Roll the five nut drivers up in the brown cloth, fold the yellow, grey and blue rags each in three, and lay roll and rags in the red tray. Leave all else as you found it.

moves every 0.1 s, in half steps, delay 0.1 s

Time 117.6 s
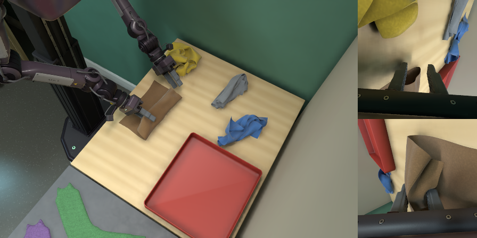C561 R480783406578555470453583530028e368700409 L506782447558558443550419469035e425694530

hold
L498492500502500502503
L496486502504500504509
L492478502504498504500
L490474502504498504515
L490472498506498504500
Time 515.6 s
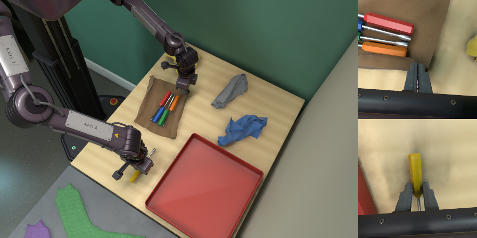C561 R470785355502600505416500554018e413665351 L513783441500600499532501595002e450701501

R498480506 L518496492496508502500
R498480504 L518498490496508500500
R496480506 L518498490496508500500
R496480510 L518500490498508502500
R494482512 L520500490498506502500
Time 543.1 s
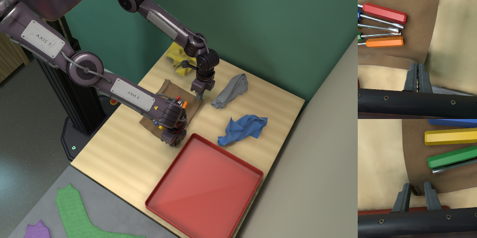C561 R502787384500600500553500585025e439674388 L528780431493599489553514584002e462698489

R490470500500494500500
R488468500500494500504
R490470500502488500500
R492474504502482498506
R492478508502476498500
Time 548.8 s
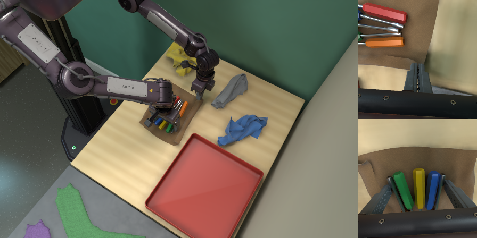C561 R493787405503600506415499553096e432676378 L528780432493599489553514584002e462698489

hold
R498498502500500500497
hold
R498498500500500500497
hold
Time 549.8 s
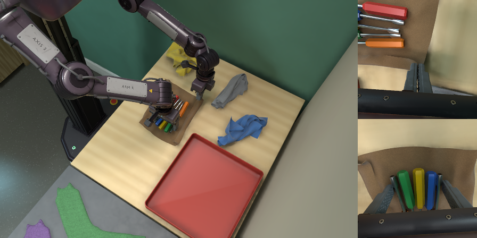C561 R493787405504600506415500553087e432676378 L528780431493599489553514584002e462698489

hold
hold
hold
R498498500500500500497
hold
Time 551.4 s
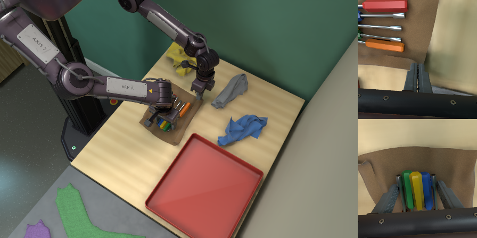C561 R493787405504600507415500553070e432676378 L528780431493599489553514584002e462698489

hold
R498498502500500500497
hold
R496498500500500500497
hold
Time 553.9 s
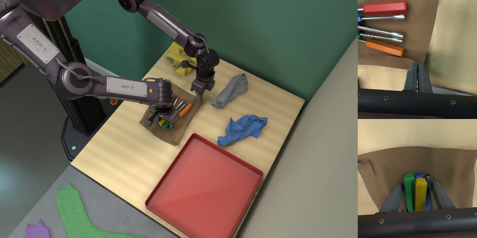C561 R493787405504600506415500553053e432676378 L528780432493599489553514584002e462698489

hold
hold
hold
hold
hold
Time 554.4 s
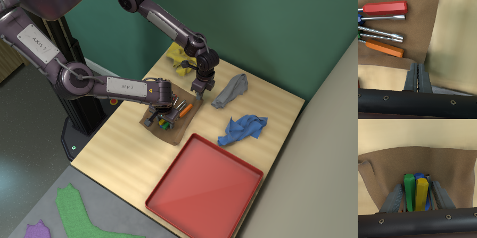C561 R493787405504600506415500553053e432676378 L528780432493599489553514584002e462698489

hold
hold
hold
hold
hold
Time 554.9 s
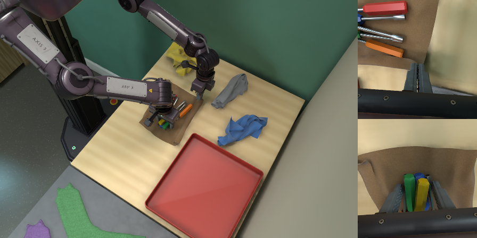C561 R493787405504600506415500553053e432676378 L528780431493599489553514584002e462698489

hold
hold
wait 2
L498496500
L498494500e512496502
Le518496506
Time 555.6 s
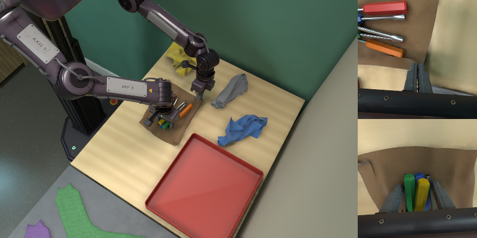C561 R493787405504600506415500553053e432676378 L528780432493599489553514584002e462698489

L498496502
L496494502498500502500
L496490500496500502500
L494482500496500502500
L494476502496500502500
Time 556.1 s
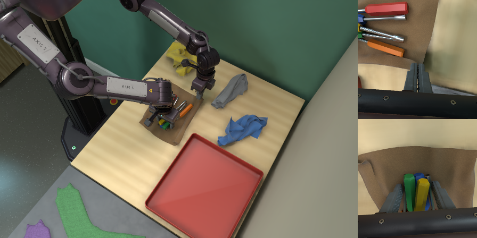C561 R493787405504600506415500553053e432676378 L528779432492599487553515583002e463698490

L494474504496500504500
L492476504496500504500
L492476504494500502500
L490476506496500502500
L490476506
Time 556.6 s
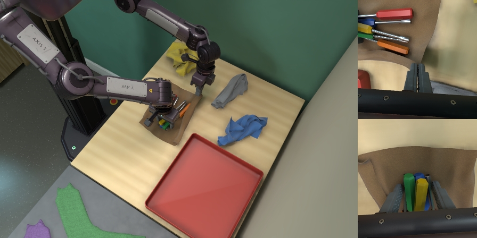C561 R493787405504600506415500553053e432676378 L526772432489598483552520583002e459698488

L488478506
L486480508
L486480508
L486480510
L484484510
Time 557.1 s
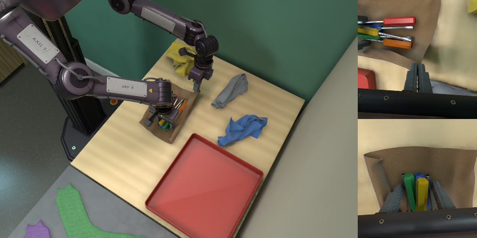C561 R493787405504600506415500553053e432676378 L523767434489598482552521583002e453699488

L486486508
L486488508
L488488506
L488490506
L488490508
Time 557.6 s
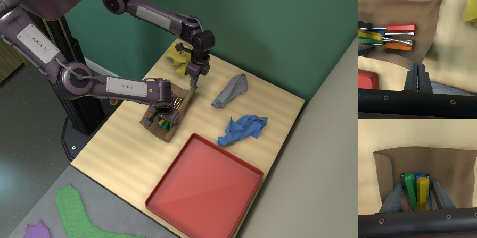C561 R493787405504600506415500553053e432676378 L520763436489598482552521583002e449700488

L488492508
L488492506
L490496506
L492496504
hold
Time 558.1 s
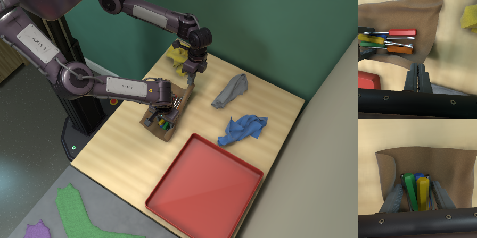C561 R493787405504600506415500553053e432676378 L518762438489598482552521583002e445700488

L496498502
hold
hold
hold
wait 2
L498498500e520500500
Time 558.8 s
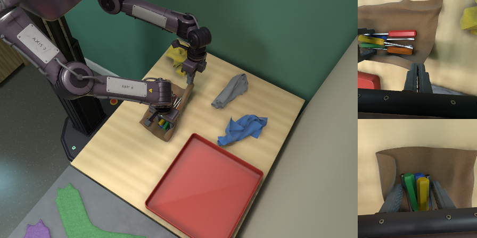C561 R493787405504600506415500553053e432676378 L517762438489598482552521583002e445700488

Le528498500
Le528498500
Le526498500
Le528498500
Le530498502
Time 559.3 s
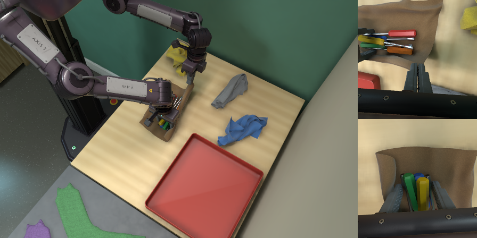C561 R493787405504600506415500553053e432676378 L517762438489598482552521583002e449700489

hold
L496496504
L490496504
L488494506
L488494508
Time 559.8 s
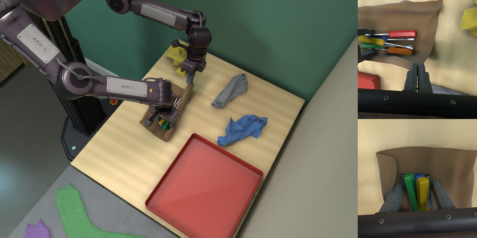C561 R493787405504600506415500553053e432676378 L516761438489598482552521583002e451700489

L488494506
L488494506
L490494506
L490496506
L492496504
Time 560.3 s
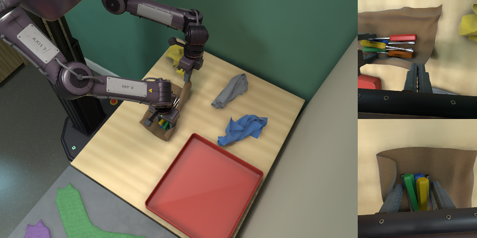C561 R493787405504600506415500553053e432676378 L514760440489598482552521583002e448700488

hold
hold
L498498502
hold
hold
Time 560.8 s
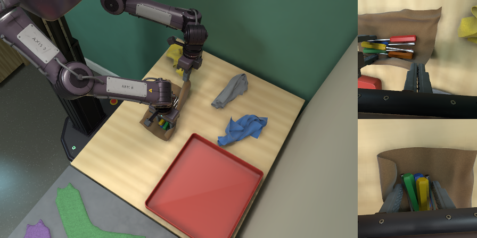C561 R493787405504600506415500553053e432676378 L513760441489598482552521583002e447700487

hold
hold
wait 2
R498498500500502500500
R498500498500502502503
hold
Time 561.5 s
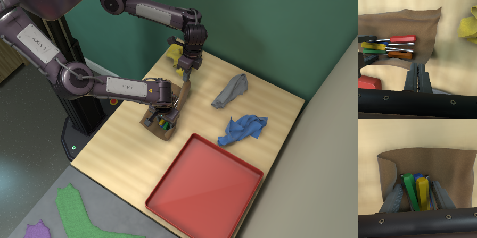C561 R493787405504600506416500554053e432676378 L513760441489598482552521583002e447700487

R498498500500500500504 L498498500
R496496500
R496494498
R496492500
R496488500
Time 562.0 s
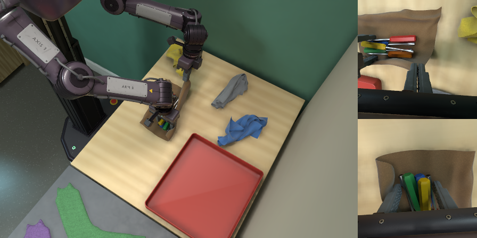C561 R493787405503600506416499554057e432676378 L513760441489598482552521583002e447700487

R498484498e506490492
R498482498500500500503
R498482500
R496480500500502500500
R494476498500504500500
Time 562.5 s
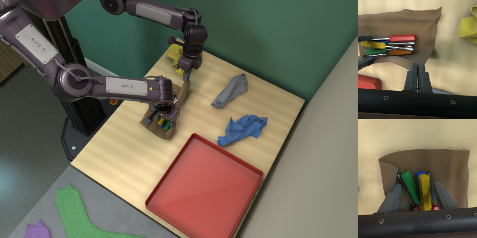C561 R493783404503600506416499554060e432674375 L513760441489598482552521583002e447700487

R494472494500508500500
R494470492500508500500
R492470490500510500497
R492476490502514502500
R490484488500518502495
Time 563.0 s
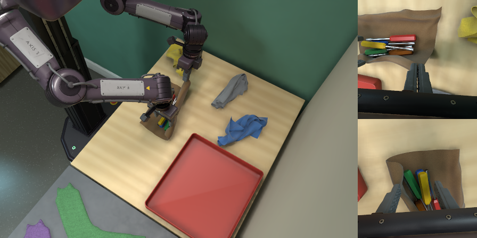C561 R492775402504600506420499561060e429672370 L513760441489598482552521583002e447700487

R490488486500524502500
R488490484502528502497
R488490480502530500500
R488490476500530502500
R490492478500530502500
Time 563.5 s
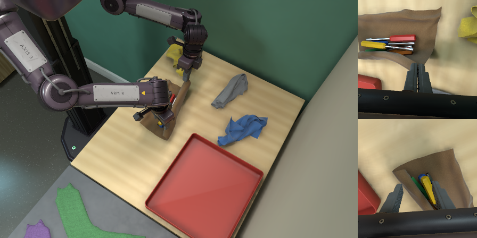C561 R489772397504600506438498578052e425673366 L513760441489598482552521583002e447700487

R490494478502530502496
R490494478502530502500
R492494478500530502500
R494496482500530502500
R498496486502530502496
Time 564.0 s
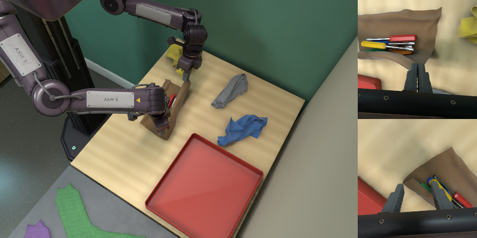C561 R487771391503600506463496593048e420674363 L513760441489598482552521583002e447700487

R500496490500530502500
R502498494498530502500
R504500498500530502500
R502500498500530502497e508500508
R502500498498530502500
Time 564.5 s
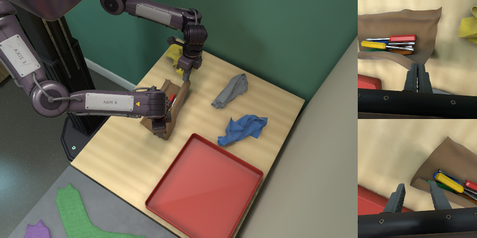C561 R488771389503600505491495599041e419675364 L513760441489598482552521583002e447700487

R504500498498530502500
R504502500498530502500
R504502498498530502496
R504502498498530502500
R504504498498530502500
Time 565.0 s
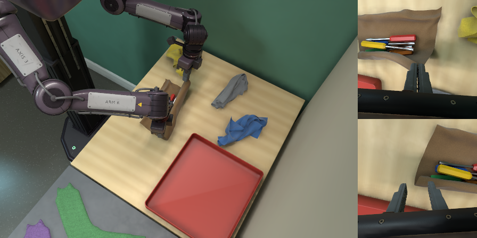C561 R490772388502600503520497598037e420676366 L513760441489598482552521583002e447700487

R506506500498530502500
R504506498498530502497
R504506500498528502500
R504506500498526502500
R504504500498520500500
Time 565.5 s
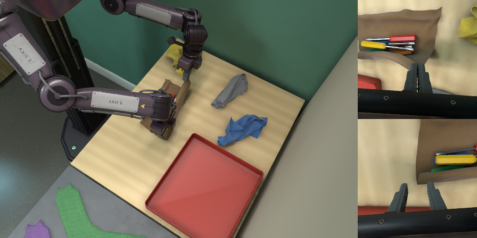C561 R491773388500600501544499590034e422678370 L513760441489598482552521583002e447700487

R502502500498512500500
R498500500500506500500
R498498500500502500500
hold
hold
R496502502500498500500
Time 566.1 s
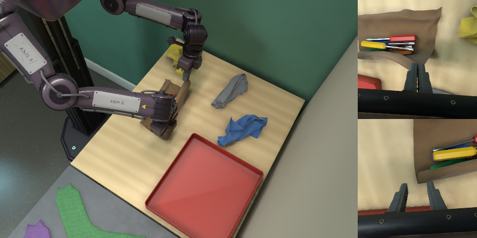C561 R492774387500600500554500584034e423679372 L513760441489598482552521583002e447700487

R494506504500496500497
R492512506500494500500
R492514508500492498500
R492516508500492498500
R492518506500492500500
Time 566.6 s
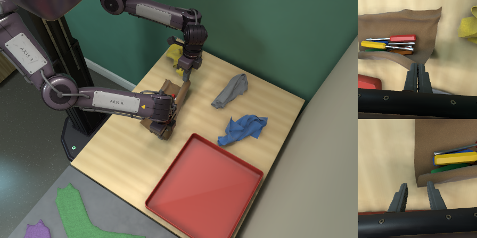C561 R491777388500600500550500587034e423679372 L513760441489598482552521583002e447700487

R496518502498494500500
R498518500
R498518502500498498500
R496520502
R498518500500500500500
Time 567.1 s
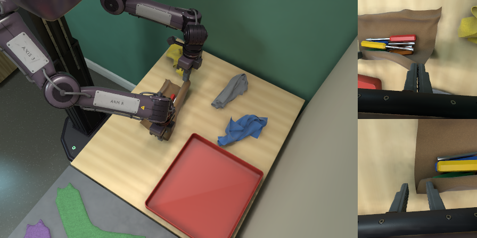C561 R491783389500600500546500589031e423680374 L513760441489598482552521583002e447700487

R498516500500500500496
R500510502
R498504502500500500491
R498500502
R498500502500500500495
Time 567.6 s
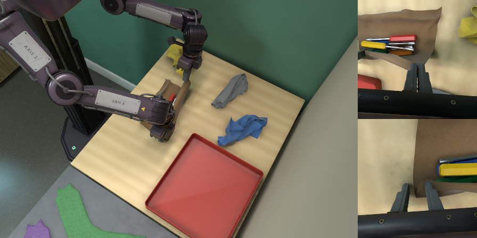C561 R491787389500600500546500589022e425681376 L513760441489598482552521583002e447700487

R500500504
R500498506500500500493
R500498506
R500498504500500500496
R500498504
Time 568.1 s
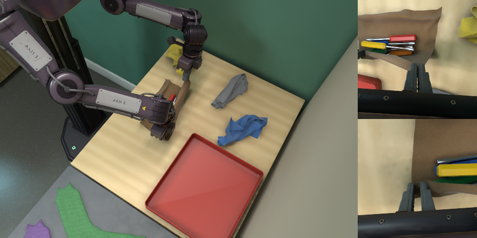C561 R491787390500600500546500589010e425681377 L513760441489598482552521583002e447700487

R500498504
hold
hold
R496498502500500500495
hold
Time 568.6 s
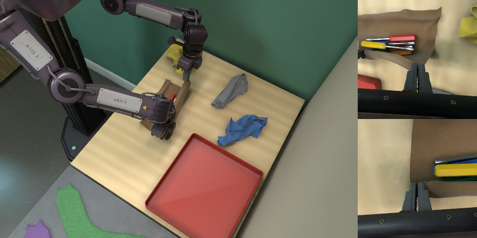C561 R492787391500600500546500589003e426681378 L513760441489598482552521583002e447700487

hold
R498498500
hold
hold
R498498502
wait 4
R498496500
R498494500
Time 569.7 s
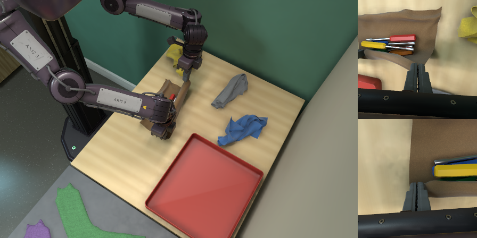C561 R491787391500600500546500589001e426681378 L513760441489598482552521583002e447700487

R498492498498500498500 L498498500
R498490498 L500500500
R496488500 L500500498
R496486498 L500500498
R496486498502502498500 L500500500500500498500
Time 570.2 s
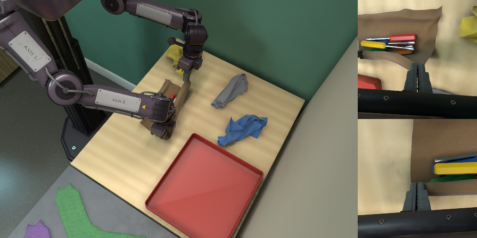C561 R491784390500600499546500589001e424681376 L513760440489598482552521583002e447700488

R496484498 L500502502
R496482500504502498500e498492486 L498502502
R496482500506502496500 L498502500
R498482500506502496500 L498502500
R498482500506502496500 L500502500
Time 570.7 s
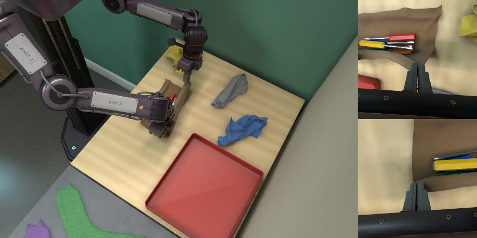C561 R491780390503600503547496588001e422680372 L514761440489598483552520583002e448700489

R498480500506502496500 L498502500
R496482498506502496500 L498502500
R496484500504502498500 L498502500
R496490500504502498500
R498494502 L500500502
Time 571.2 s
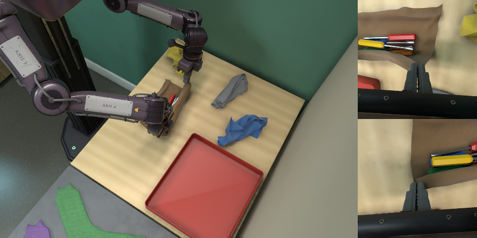C561 R491776389506600508549491587001e418680368 L514762440489598483552520583002e449700491

R498498502500500500500
hold
hold
R498498500
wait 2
R496496502 L496498502
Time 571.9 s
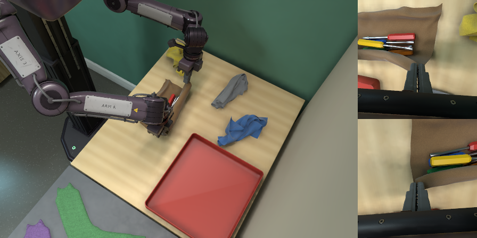C561 R491776390506599508549490587001e418680368 L514762440489598483552520583002e449700491

R494492502500500498500 L494498504500498498500
R492490504498498496500 L490500506500498496500
R492490506498498494500 L488502508498496494500
R490490506498498492500 L488502508498496494500
R490488506496498492500 L486502510498496494500
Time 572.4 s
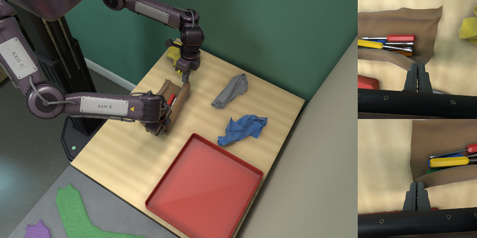C561 R490774390509599507548489587001e415680366 L512763441493598482551519584002e447701495

R490490508496496494500 L486502508498494494500e498502538
R490494506498496494500 L486504508498494494500
R488496508498496494500 L486506510498496494500
R488498508496498492500 L486506510496496494500
R486498508496498492500 L484508510496496494500
